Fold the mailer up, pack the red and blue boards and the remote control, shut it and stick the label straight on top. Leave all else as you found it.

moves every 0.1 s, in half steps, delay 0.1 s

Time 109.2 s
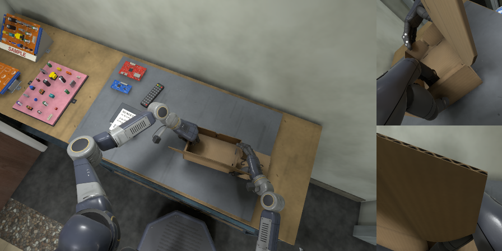C567 R547753319437568537529476593096t516483620i521611621m505613622r488615618l472608600e560742201 L499757340513599497407513535004t517468623i522448622m507448621r490455557l478458551e408699309

Rt497501501m485500499
R497512496494500504500t498500500m492500499r504486505l499499501 L496500500495494497500
Rt499504502i500498501m497498500r501490504l499497502 L497506501499494506500
Rt500509502i500496501m498497500r500492504 L498514499501496516500e513478515
Rt500507502i500497501m498498501 L500520500503496521500t503462480
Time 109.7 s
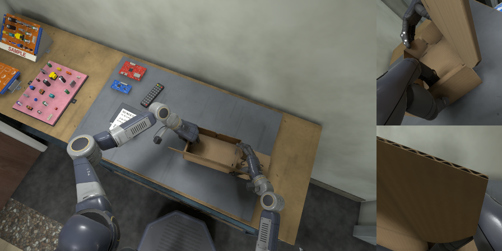C567 R547753319437569537529476593096t514483620i521609622m507612621r487615618l472605601e560742201 L499758340506600500406506535004t516467623i522448622m507448621r490456556l478458551e409696311

Rm497498501l500499501 L502526501505496522500
Rt501506502m496497501 L502530501504496524500
Ri500499501m496497501 L502532501502496523500t504464481i499511495
Rt502504501 L501530503499498515500
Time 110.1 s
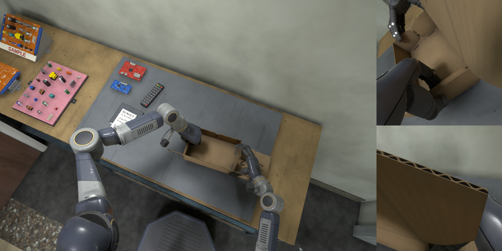C567 R547754318437568537529476593096t513485621i521608622m508613622r486614619l471605602e560742201 L499759339491599505406490533003t516466623i522448622m507448620r490457554l478458551e413691314

Rt502502501i500501500m496498501
Rt502501500
Rt502500500i500502499
Rt502500500i500502499
Rt502499500m495499501
Ri500502499 L497526501t502471488i498507497m499505498
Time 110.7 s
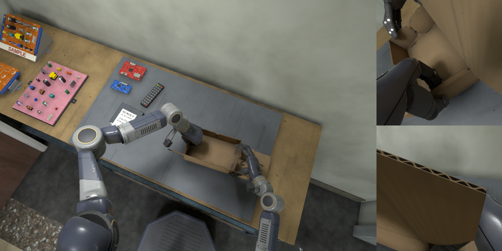C567 R547754318437568537529476593096t514484620i521610622m509613622r486613619l472604602e560742201 L499760340487599506407486533003t517467623i523449622m507448620r490457554l478458551e416689315

Rt501498499i500503498m495500499r501497500l500503498 L497522501496500498500t501490497i499503499m499502499r500500501
Rt502495497i500506496m497504497r501503497l500508494 L496516500497498496500t500501500i500499500m500499500r500500501
Rt501493496i500507496m497506496r501505496l501507495 L496510500495498496500t500502500i501498500m501498500r500500501
Rt501493496i500506497r501506495l500510492 L494502499495498496500m501497500r500500501
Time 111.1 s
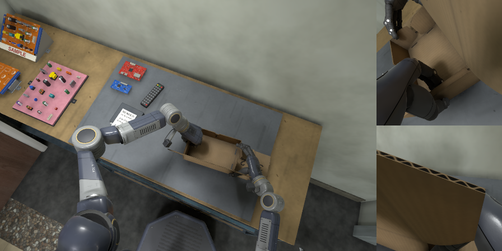C567 R547754319437568537529477593096t515479618i522615618m509615620r486616617l472609599e560742201 L499760340489599505406488532007t517470624i523447622m507447620r490457554l478458551e415690315

Rt499496497m497505497r502504496 L494496499495496496500r500500501e492496498
Rt500498499m496504498r502503497 L494492499495496496500m500500501
L495492497t499499500i500492503m499491505r500503509l501503508
Rm495502499r502500500 Lt499495500i500495503m499494505r500503510
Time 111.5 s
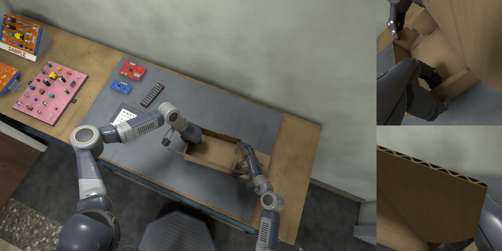C567 R547755319437568536529478593096t515475616i522618617m508619617r486622612l472615594e560742201 L498758340491600503405491531010t517469623i524444623m507444621r490457556l478459553e413689314

Rm494502500r503499501 Lt498500501i500493503m499494504r500502508l501501504
Rm494501500r503498502 Li500497501r500501505l501500502
Rm493500500r503497502 Lr500500505
Rm493500500 Lm500499500
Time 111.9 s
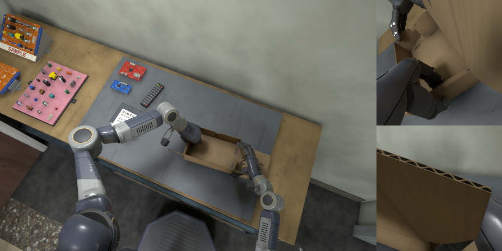C567 R547754319437568536529478593096t515475616i522618617m507620617r486622612l472615594e560742201 L498757339491600503405491530016t515469624i524438626m506438625r490460562l479461558e412688314

Rm492500500r504496502 Lr499500506l500500501
Rm492500500r504495502 Lr499500507
Rm491499500
Rm491499500r505495503 L498504499r500499508
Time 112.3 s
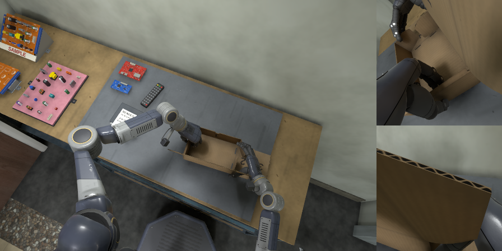C567 R547754319437569536529478593096t515475616i522618617m506620617r486622613l472615594e560742201 L498757339492600503405491530017t515469624i524437626m506437625r490461563l478461559e412688314

Rm490499500r505494503 L500498500
L500496500499498502500r500498507
L501494498
Rm490500500r506494502
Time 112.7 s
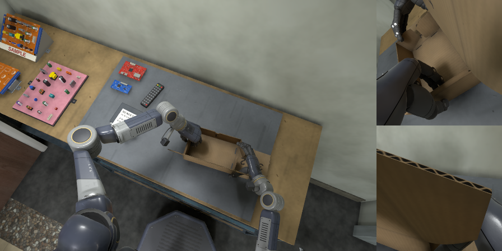C567 R547754319437569536529477593096t515475616i522618617m506619618r486621613l472615594e560742201 L498756340491600503405491530017t515469624i524437626m506437625r490459570l479461559e412687314

R501504498m489500500r506493503 L501498498498500499500r500499503
Lr500499501
hold
Rm488500499r507493502 Lr500500499
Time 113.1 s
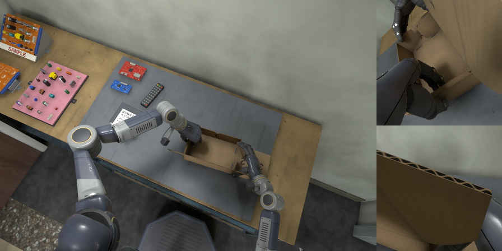C567 R547754319437569536529477593096t515475616i522618617m506618618r486620614l472615594e560742201 L498756340492600502405491530017t515469624i524437626m506437625r490458572l479461559e412688314

Lr500501498
Rm488501499 Lr500501497
hold
Rm487501499r508493503 Lr500501498
Rm487501499 Lr500501497
Lr500501497
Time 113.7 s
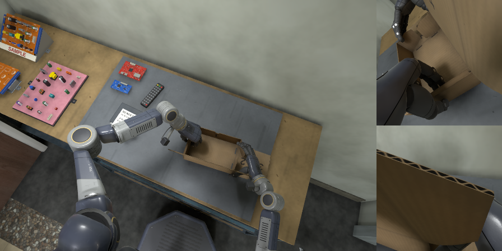C567 R547754319437569536529477593096t515475616i522618617m505618618r486620613l472615594e560742201 L498756340491600502405491530017t515469624i524437626m506437625r490459569l479461559e412688314

L496498498r500501496
Rm487502498r509493503
Rm486502498
L501500498r500499500
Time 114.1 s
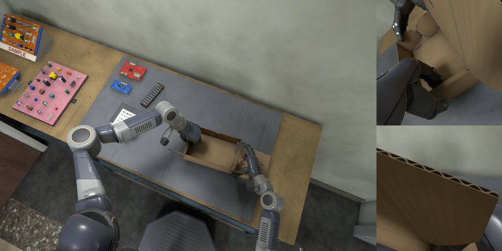C567 R547754319437569536529477593096t515475616i522618617m505618618r486620614l472615594e560742201 L498755339491600502405491530017t515469624i524437626m506437625r490461565l479461559e411688314

Rr509492502
Rm486502498 L501504498r500499501
Rr510492502 L501510498
Rr510492503 L501514498r500500502
Rm485503498 L501516498
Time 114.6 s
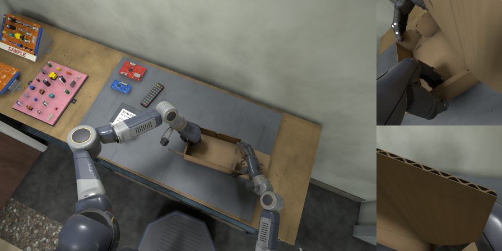C567 R547754319437569536529477593096t515475616i522618617m505618618r486620613l472615594e560742201 L498757339492600502405491530017t515469624i524437626m506437625r490460564l479461559e412689314

R500500496 L501516498
R499492493r511491503
R495484491r511490503
R489478486
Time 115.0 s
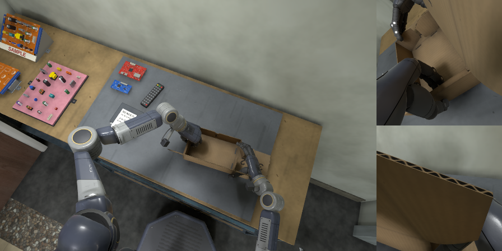C567 R546753318437569535528478593096t515475616i522618617m503618619r486620614l472615594e560742201 L498757339492600503405492530017t515469624i524437626m506437625r490460562l478461559e412689314

R486472489m486503497r512491503 L496512498
R487466496m487504496r513491503 Lr500500505
R499464497 Lt501497500r500500506
R520466496 Lt501496499
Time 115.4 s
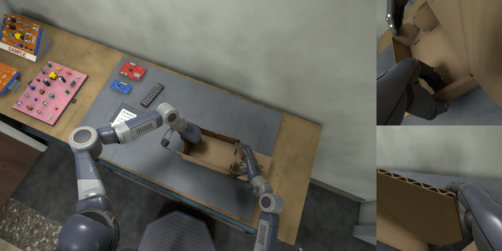C567 R544747317437569535529479593096t515475616i522618617m503617619r485620614l472615594e560742201 L498759340491600503405491530019t514472625i524437626m506437625r490460566l478461559e412690314

R538472496502494496500m487506495r514491503 Lt501496499r500500503
R550478498503486488500m489508495
R553484501504482482500m489512495r511491502 Lr500500501
R547488505505478480500m489515494e569460518 Lr500501499
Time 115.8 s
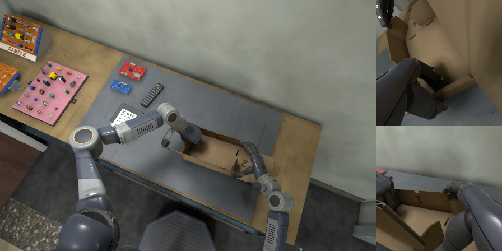C567 R551742316437572530519477595096t515475616i522618617m502611619r490620614l472615594e573736203 L499759339491600503405491530016t515468624i524437626m506437625r490458570l479461559e413690314

R541492507506478478500m489517494 Lt500501500r500502498
R539494508505480476500m489519493r508489503
R537494507505480476500m488520492r507489503 Lr500503497
R537494507507480477500m488520491r507488503
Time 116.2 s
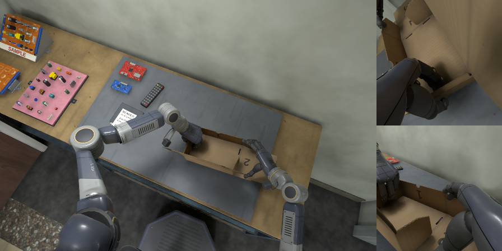C567 R556741318444581518494474596096t515475616i522618617m504612619r492621613l472615594e585728209 L499759339491600503405491531016t515468624i524437626m506437625r490458569l479461559e413689314

R539494508508480479500m487520490r506487503 Lr501503497
R539496508506482478500m487520490r506486504 Lr501503497
R535496506507482477500m487520490r505485505
R522498504506476478500m499497501r498502500 Lr500501498
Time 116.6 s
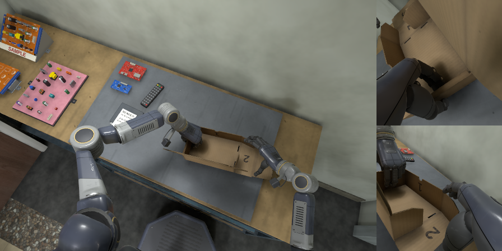C567 R564741319456589512471473592096t515475616i522618617m495632611r495610616l472615594e591721215 L498759340490600502405490530018t515471624i524437626m506437625r490460567l479461559e412690314

R520498505504474478500m507488507r494508498
R520498505504474478500m508487507r494509497e524464534
R522498506503474479500m505491504r497506498e520464532 Lt499498500
R520498505503474479500m503495502r498504499e515466534 Lt499497500
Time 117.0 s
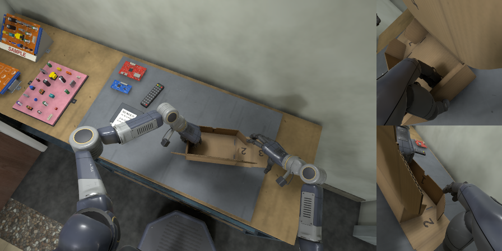C567 R569741320469595507449477583096t515474616i522618617m501623616r489617615l472615594e596714222 L498759339491600502405491530018t515471624i524437626m506437625r490461566l479461559e412690314

R518498504504472478500m503497501e513468533
R521498503504472478500
R521498503503474479500 Lr500499500
R520498505503474479500 Lt500497500
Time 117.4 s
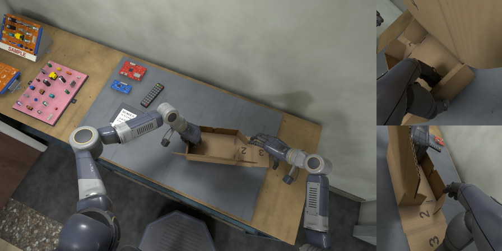C567 R575741322484599505430485570096t515475616i522618617m504619617r488620614l472615594e598708228 L498759339491600502405491530017t515470625i524437626m506437625r490461566l479461559e412690314

R514498503503478484500
R504498500502490492500 Lt499497499
R501498498
hold
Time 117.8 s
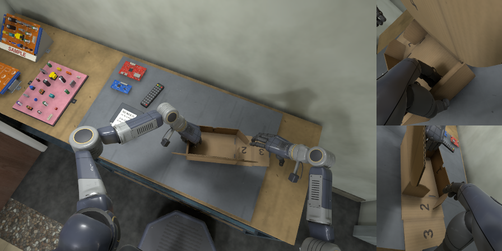C567 R578741322493600505421491560096t515475616i522618617m504619617r488620614l472615594e598705231 L498759340491600502405491530016t515469625i524437626m506437625r490460566l479461559e412690314

hold
hold
hold
R495500496
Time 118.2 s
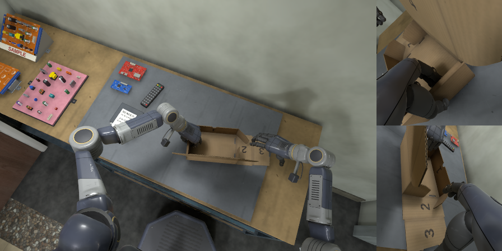C567 R578741322493600505421491560096t515475616i522618617m504619617r488620614l472615594e599705231 L498759340491600502405491530016t515469624i524437626m506437625r490459566l479461559e412690314

hold
Lr500501501
Lt500498499
hold
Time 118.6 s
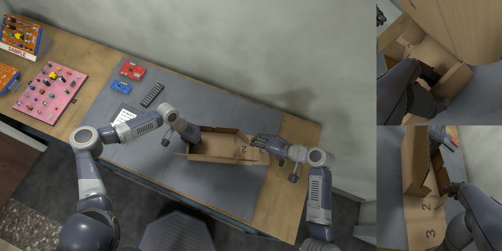C567 R577741322493600505421491560096t515475616i522618617m504619617r488620614l472615594e598705231 L498759339491600502405491530016t515469624i524437626m506437625r490460566l479461559e412690314

Lt500499500i500505500m500504500
L498496499t500501500i500506500m500505500
L498494499i500506500m500505500
Li500506500m500505500
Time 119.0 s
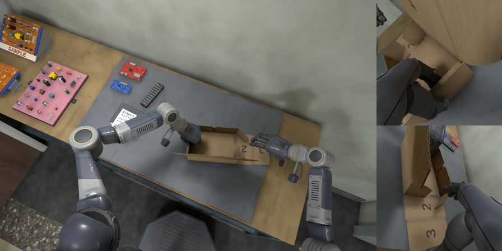C567 R578741322493600505421491560096t515475616i522618617m504619617r488620614l472615594e598705231 L498759340491600502405491530013t515470624i524443626m506442625r490460567l479461559e412690314

Li500506500m500505500r500499499
Li500502499m500505500
L496498498i499502499
L490498502500506500500t501488498i498506498m500503498r500500499l500500499
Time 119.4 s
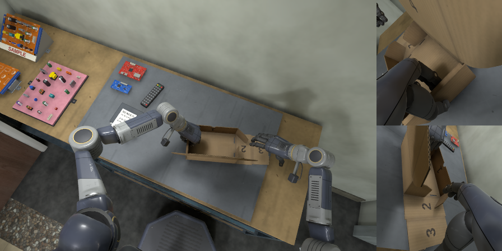C567 R578741322493600505421491560096t515475616i522618617m504619617r488620614l472615594e598705231 L498758340491600502405491530010t515471624i524445626m506447625r490460566l479461559e412689314

L481498506502510501500t502479494i497512496m499506496r500500497l500500497
L479498507502512501500t502474490i497515494m499509494l501500497
L478500509501512503500i497516493r500500497
L476500508499512502500t502475490i496517493m500508496r500500497l501499498
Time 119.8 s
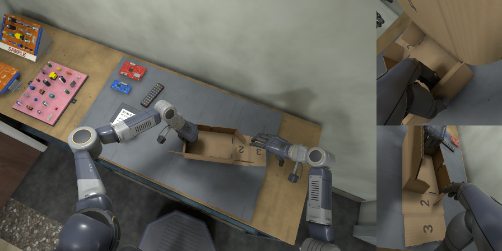C567 R577741322493600505421491560096t515475616i522618617m504619617r488620614l472615594e598705231 L494759342491599504408490537004t516468624i524446626m505450623r490459563l479461557e411690314

L479498507500512500500l501499498
Li496515494r500500497l500500498e505492504
L496498500r500500497l500500498
L498498499502496501500
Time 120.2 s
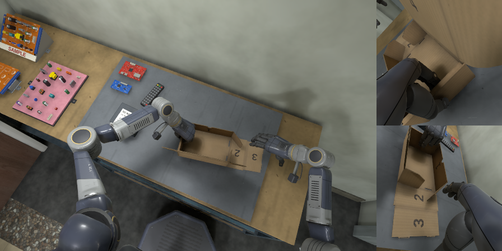C567 R577741322493600505421491560096t515475616i522618617m504619617r488620614l472615594e598705231 L491758343491599504410490542004t516468624i524447626m507450623r490459560l479460554e411689314

L499500497500492500500t501474490r500499497l500499498
L499498497500490500500
L499498497500490500500
L499500497500494500500r499499498l500499499
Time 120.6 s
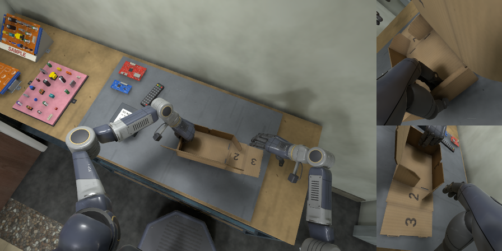C567 R577741322493600505421491560096t515475616i522618617m504619617r488620614l472615594e598705231 L491758343490599504407490536004t515468624i525448626m507450624r490458557l479459552e410689313

L499500497
hold
hold
L499504497501498503500t502477492i496512495m499507497
L499512497501496503500t502479493i496511496m499506498
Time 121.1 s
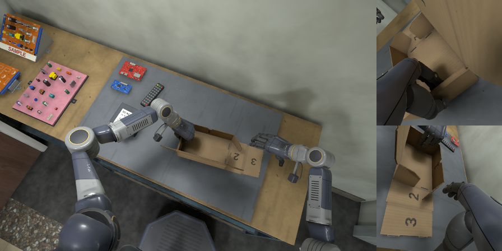C567 R577741322493600505421491560096t515475616i522618617m504619617r488620614l472615594e598705231 L491759343490599504407489534004t515468624i525448626m507449624r490458556l478458551e409689313

L498516499501494503500t502481494i496510496m499505498
L496522498500494504500t502481494i496509496m499504498
L496528498502496505500t503482494
L496534500502496505500t503483495i498508497r500499500
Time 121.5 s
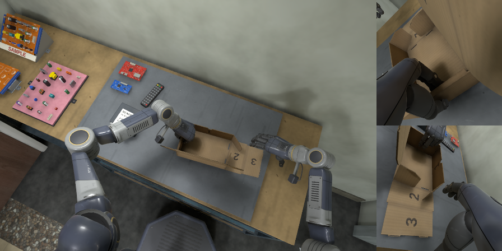C567 R577741322493600505421491560096t515475616i522618617m504619617r488620614l472615594e598705231 L491760343488599505406487530004t514469624i523450625m506450623r489457555l478458551e410689313

L493538501500496504500
L491538500498496504500t502482495
L494530499
L494518499499498502500
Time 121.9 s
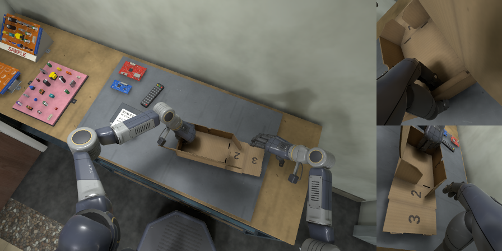C567 R578741322493600505421491560096t515475616i522618617m504619617r488620614l472615594e598705231 L491763343485599505405485528004t515471625i524451625m506451623r490456555l478458551e411690313

hold
hold
hold
L497500501500500500500
hold
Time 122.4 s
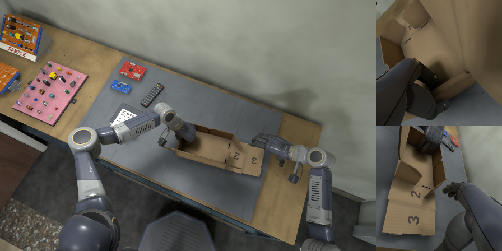C567 R578741322493600505421491560096t515475616i522618617m504619617r488620614l472615594e598705231 L491763343484599505405484527004t515471625i524451625m506451623r490456556l478458551e411689314

hold
hold
L499498497500500500500
hold
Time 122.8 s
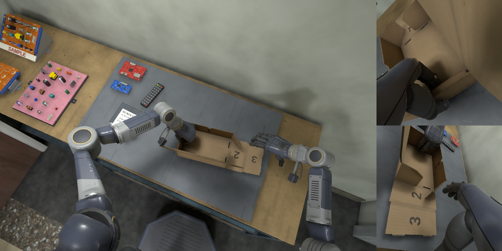C567 R577741322493600505421491560096t515475616i522618617m504619617r488620614l472615594e598705231 L491763343484599505405484527005t515471625i524451625m506451623r490456556l478458551e411689314

hold
hold
Lt501483495i498506497
Lt500492498i499503499m500501499
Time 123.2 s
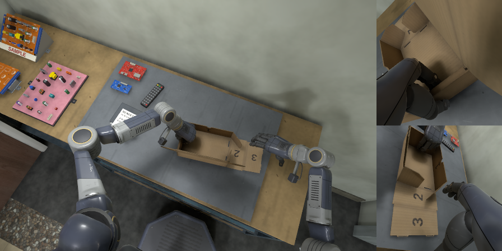C567 R577741322493600505421491560096t515475616i522618617m504619617r488620614l472615594e598705231 L491763343484599505405483527005t516471625i524450625m506451623r490456556l478458551e411689314

Lt500501500i501500500m500499500
Lt500502500i500499500m500498500
Lt500502500i500497500m500497500
Lt500503499i500495500m500496500
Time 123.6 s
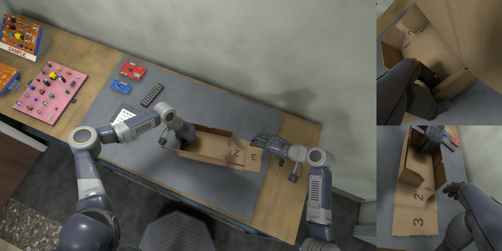C567 R578741322493600505421491560096t515475616i522618617m504619617r488620614l472615594e598705231 L492763343484599505405483527009t516473625i524449625m506449623r490456556l478458551e411689314

Lt500507499i500486500m500487501r500502502l500501502
Lt500509499i500483500m500484502r500501504l501502503
Lt500504500m500486502r500502506l501503504
Lt500498500m500492501r500501503l501501505
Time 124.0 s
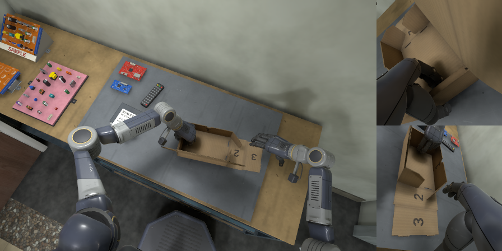C567 R577741322493600505421491560096t515475616i522618617m504619617r488620614l472615594e598705231 L491763343484599505405484527033t515481624i524433625m506434625r490458560l478460554e411689314

Lr500503504
Lr500502504l500499503
Lt499498500l500500502
L496498498499500497500
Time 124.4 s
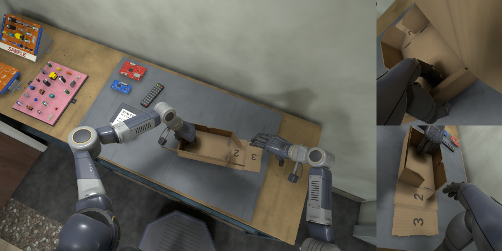C567 R578741322493600505421491560096t515475616i522618617m504619617r488620614l472615594e598705231 L491763343484599505405484527032t515477624i524430625m506430625r490461565l478460559e411689314

L492496498498498495500r500499501
L489490499498498495500r500499501
L491480500
L494472499498500495500
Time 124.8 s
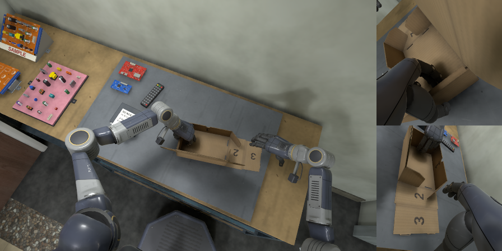C567 R577741322493600505421491560096t515475616i522618617m504619617r488620614l472615594e598705231 L490761344487599504405487527031t515476624i524430625m506430625r490460566l478461559e408690312

L495466497497500492500
L496460500496498489500
L496454500497500488500e483492494
L497450496496500485500e483492494
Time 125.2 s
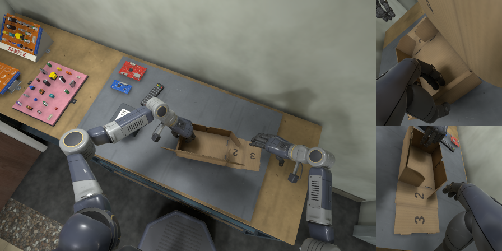C567 R577741322493600505421491560096t515475616i522618617m504619617r488620614l472615594e598705231 L489752344495600501404495527031t515476624i524430625m506430625r490460566l478461559e404688311

L502448496495500482500e486498493
L512454494494500479500
L527464491493500479500
L524476492494500484500
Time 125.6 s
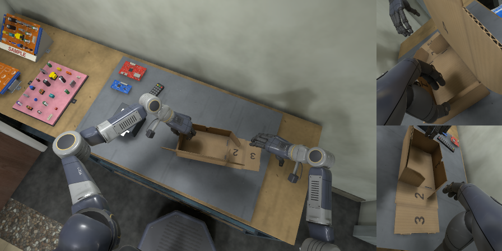C567 R577741322493600505421491560096t515475616i522618617m504619617r488620614l472615594e598705231 L493742343510599497404511527031t515476624i524430625m506430625r490460566l478461559e402690309

L512490494499500493500
hold
hold
hold
hold
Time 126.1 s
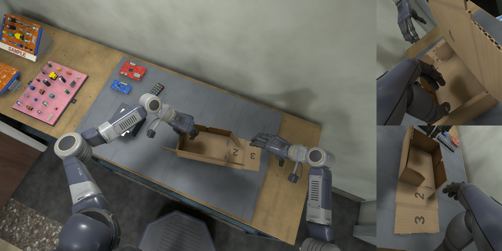C567 R577741322493600505421491560096t515475616i522618617m504619617r488620614l472615594e598705231 L495741342513599496405514526031t515476624i524430625m506430625r490460566l478461559e402691309

L496506500500492500500
L493514501500486500500
L492516498500490500500
L497514496500496500500
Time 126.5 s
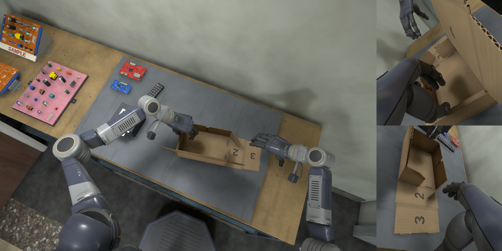C567 R577741322493600505421491560096t515475616i522618617m504619617r488620614l472615594e598705231 L494743343513599497403514520031t515476624i524430625m506430625r490460566l478461559e400692308

L499514497
L498514499
L498512499
R498500499
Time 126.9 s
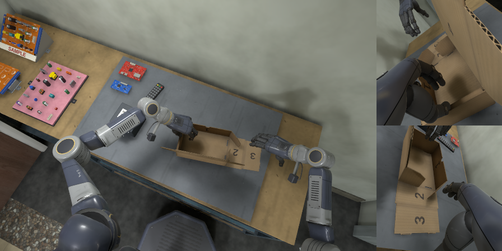C567 R577741322493600505421491560096t515475616i522618617m504619617r488620614l472615594e598705231 L494745342513599497403514519029t515475624i524430625m506430625r490460566l478461559e400693307

Lt500502501
hold
hold
L499516497t500503501
L499520497
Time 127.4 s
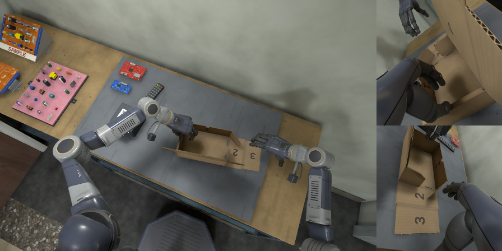C567 R577741322493600505421491560096t515475616i522618617m504619617r488620614l472615594e598705231 L494745343513599497403513519029t515475624i524430625m506430625r490460566l478461559e400693307

L499524497e503508499
L499528497t499504501
L501534498
L502536496t499505502
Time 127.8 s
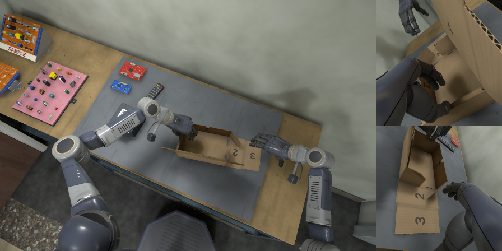C567 R577741322493600505421491560096t515475616i522618617m504619617r488620614l472615594e598705231 L493745343513599498403513519029t516474623i524430625m506430625r490460566l478461559e400692308

Lt499506502
L502536496
Lt499507502
L500536496
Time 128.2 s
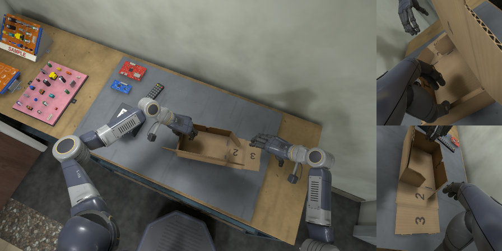C567 R577741322493600505421491560096t515475616i522618617m504619617r488620614l472615594e598705231 L494745343512599498403512519029t516474624i524430625m506430625r490460566l478461559e401692308

Lt498508502
hold
Lt498508503
L499538497t498509503
L499542497
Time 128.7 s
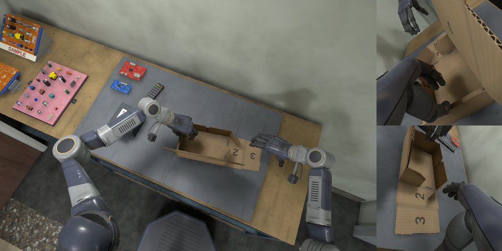C567 R577741321493600505421491560096t515475616i522618617m504619617r488620614l472615594e598705231 L494745343512599498403512519029t516474624i524430625m506430625r490460566l478461559e401692308

L497548496t497510502
L497550496
hold
Lt497512501
hold
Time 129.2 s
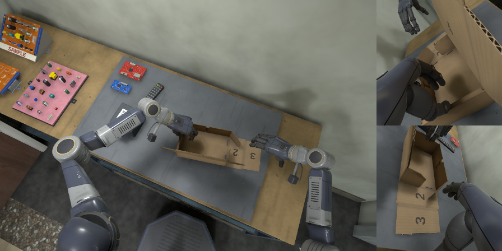C567 R577741321493600506421491560096t515475616i522618617m504619617r488620614l472615594e598705231 L493745342512599498403512519028t515474624i524430625m506430625r490460566l478461559e401692308

Lt498513501
L498550499t498513502
hold
L499546497t497514503
L499530497
L499510497
